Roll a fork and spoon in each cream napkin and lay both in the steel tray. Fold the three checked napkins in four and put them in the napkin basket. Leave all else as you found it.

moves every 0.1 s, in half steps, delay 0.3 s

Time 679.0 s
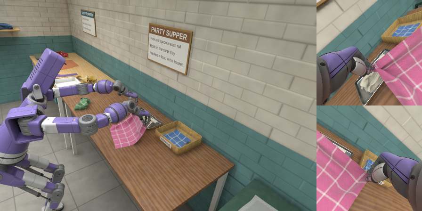C527 R497695551515599507584483551000t512541625i519550625m504553627r488547621e421657477 L469695616516599506405517475000t514451623i522446627m503453626r487453621e364665611

hold
hold
hold
hold
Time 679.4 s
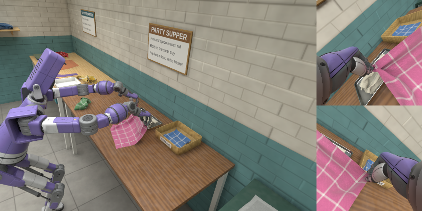C527 R497696551517598507584482551000t512541625i519550625m504553627r488547621e421656477 L470696616516598506405517475000t514451623i522446627m503453626r487453621e365665611

R494492498 L494492498
R487486494499500502500 L487486494
R479476491 L479476491502498501500
R475470487500500503500 L473470488500498503500
R471466484499500504500 L469466487
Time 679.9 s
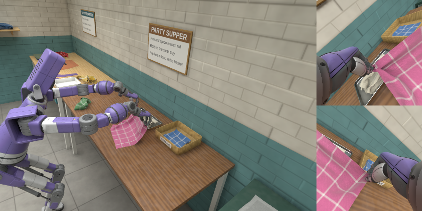C527 R497695551516598507584482551000t512541625i519550625m504553627r488547621e421655476 L469695616516598506405518475000t514451623i522446627m503453626r487453621e364665612

R466464485 L466462488499500504500e478482521
R465462487499500504500 L466462485e482478519
R467462483 L466462485e483480517
R466462485 L466464485500500503500e482484516
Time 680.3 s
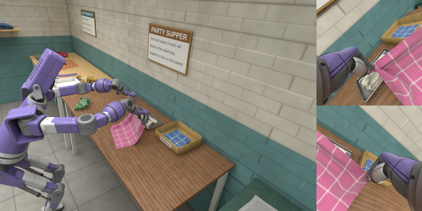C527 R491689548514599506584484551000t512541625i519550625m504553627r488547621e421651470 L463689613515599507405516474000t514451623i522446627m503453626r487453621e360662616

R466462485499500502500 L466462485
R466464485 L466464485499500502500
R466464485 L466462485
R466464485 L467464486499500502500
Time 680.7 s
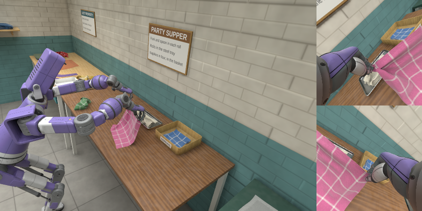C527 R484681545513599506585486551000t512541625i519550625m504553627r488547621e420647464 L456681610514599507405515474000t514451623i522446627m503453626r487453621e356659620

R466464485 L467464486
R470466486 L469466487
R473470488 L473470488
R481478492 L479478491
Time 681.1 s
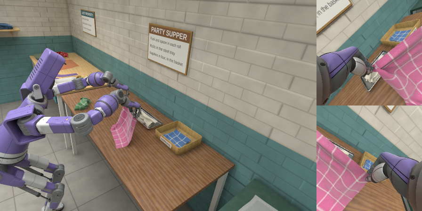C527 R476674542513599506585486551000t512541625i519550625m504553627r488547621e419644458 L449673607513599506405514474000t514451623i522446627m503453626r487453621e353656622

R487484494 L485486496
R493494496 L493494496
L498498499
R500500500
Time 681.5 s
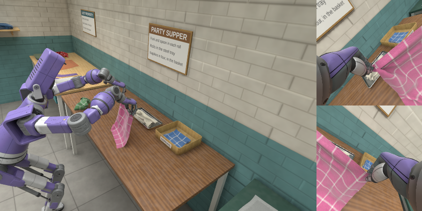C527 R471668540513599506585486551000t512541625i519550625m504553627r488547621e418642456 L443668605513599506404514474000t514451623i522446627m503453626r487453621e351654624

hold
hold
hold
R494498498 L494492498500498500500
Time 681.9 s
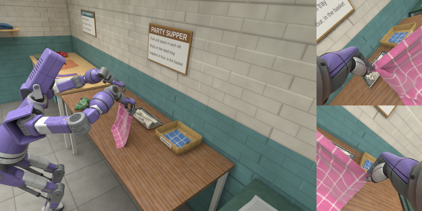C527 R471667539513599505585486551000t512541625i519550625m504553627r488547621e418642456 L443667604513599506404514474000t514451623i522446627m503453626r487453621e351654624

R487494494e495492488 L488486496500496500500
R478490489501500498500e492490481 L479476491500494497500e488484505
R473488488503500500500 L473472488500492497500
R469486487503500500500 L469468487500490497500
R469486487503500500500 L465472487500490497500
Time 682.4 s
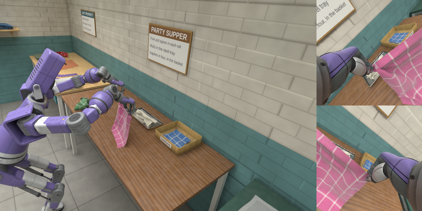C527 R468666538513599506585486551000t512541625i519550625m504553627r488547621e417641454 L441665603513599506405515472000t514451623i522446627m503453626r487453621e350653624

R469488487503498497500 L463474485500490497500
R470488486 L463478485500490497500
R470490486501500498500 L463482482500488497500
R470492486503500500500 L460488483500486497500
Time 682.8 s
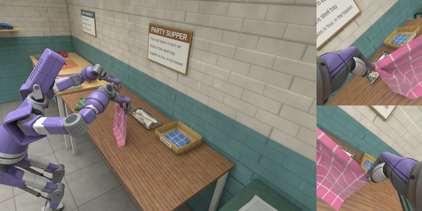C527 R462664536514599508584484551000t512541625i519550625m504553627r488547621e415640449 L433658601516599507408517465000t514451623i522446627m503453625r487453621e347650626

R472492487501500498500 L460490483501486498500
R473492488501500498500 L458490481503486497500
R474492491501500498500 L458492479503484497500e493486502
R474494491501500498500 L457494480503484497500e489474501
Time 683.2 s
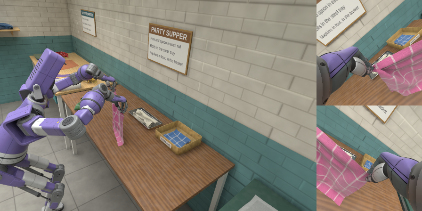C527 R455662533515598509584482551000t512541625i519550625m504553627r488547621e414640444 L425656597517598508412519457000t515451623i522446627m503453625r487453621e345648627

R476494491e490492484 L460496483503486497500e485466503
R479498491501500498500 L464498484503488497500e482468503
R485496493 L473498486501492498500e487472500
R491500495 L482500490500494500500e493482499
